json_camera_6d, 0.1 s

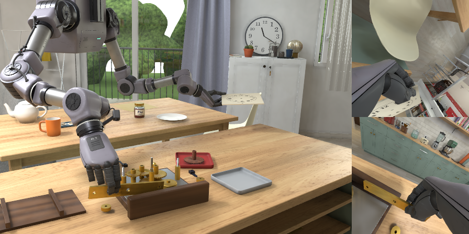R -154 171 855, 10 94 31, 46 24 -86, 0, tips 14 40 124, 21 54 125, 5 54 125, -12 43 56, -28 40 50. L 244 -110 1788, 95 -25 20, -19 -94 -29, 0, tips 15 -40 124, 21 -52 125, 5 -53 125, -11 -54 121, -29 -53 108. Base. Camera 1301, 2 -97 -23
{"right": {"position": [-0.154, 0.171, 0.855], "rotation": [0.883, -0.230, 0.410, 0.459, 0.236, -0.857], "gripper": 0.000, "thumb": [0.014, 0.040, 0.124], "index": [0.021, 0.054, 0.125], "middle": [0.005, 0.054, 0.125], "ring": [-0.012, 0.043, 0.056], "little": [-0.028, 0.040, 0.050]}, "left": {"position": [0.244, -0.110, 1.788], "rotation": [-0.256, -0.234, 0.938, -0.192, -0.939, -0.286], "gripper": 0.000, "thumb": [0.015, -0.040, 0.124], "index": [0.021, -0.052, 0.125], "middle": [0.005, -0.053, 0.125], "ring": [-0.011, -0.054, 0.121], "little": [-0.029, -0.053, 0.108]}, "base": [0.000, 0.000, 0.000]}

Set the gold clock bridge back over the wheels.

{"right": {"position": [-0.172, 0.164, 0.860], "rotation": [0.900, -0.234, 0.367, 0.426, 0.296, -0.855], "gripper": 0.000, "thumb": [0.021, 0.080, 0.100], "index": [0.019, 0.032, 0.113], "middle": [0.005, 0.034, 0.112], "ring": [-0.012, 0.043, 0.055], "little": [-0.028, 0.040, 0.050]}, "left": {"position": [0.245, -0.110, 1.787], "rotation": [-0.256, -0.227, 0.939, -0.197, -0.939, -0.281], "gripper": 0.000, "thumb": [0.026, -0.088, 0.089], "index": [0.018, -0.023, 0.108], "middle": [0.005, -0.040, 0.118], "ring": [-0.011, -0.047, 0.118], "little": [-0.031, -0.051, 0.108]}, "base": [0.000, 0.000, 0.000]}
